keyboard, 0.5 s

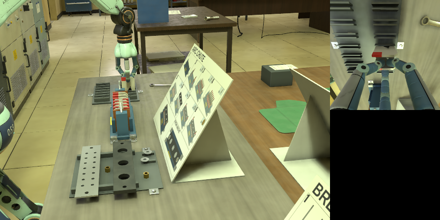R -170 453 1507, 1 100 0, 93 0 -38, 7, tips 0 -9 148, 10 6 147, -12 7 148. Base. Camera 530, -1 37 93, 100 3 0

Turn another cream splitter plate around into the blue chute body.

> r32 z7 thumb 0 15 -11 index -26 -16 -18 middle 25 -14 -18
